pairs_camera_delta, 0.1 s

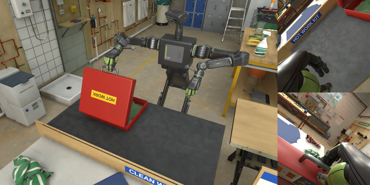R -184 -152 1313, -20 97 16, -41 6 -91, 8, tips 15 36 124, 23 59 125, 6 59 125, -10 40 66, -22 39 59. L 367 21 1432, -1 83 55, 59 -44 68, 21, tips 15 -29 124, 24 -65 125, 6 -64 125, -10 -40 66, -22 -39 60. Base. Camera 996, 1 -83 -56

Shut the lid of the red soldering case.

R: position x=-4 y=+3 z=-5 rotation rx=-0.1 ry=+0.0 rz=+0.0 grip=-1 thumb thumb_x=+0 thumb_y=+0 thumb_z=+0 index index_x=+0 index_y=+0 index_z=+0 ring ring_x=+0 ring_y=+0 ring_z=-1 little little_x=+0 little_y=+0 little_z=+0 | L: position x=-1 y=+0 z=+0 grip=+1 thumb thumb_x=+0 thumb_y=-1 thumb_z=+0 index index_x=+1 index_y=+0 index_z=+0 middle middle_x=+0 middle_y=+0 middle_z=+0 ring ring_x=+0 ring_y=+0 ring_z=+0 little little_x=+0 little_y=+0 little_z=+0 | base forward=-5 left=+0 turn_left=+0.0
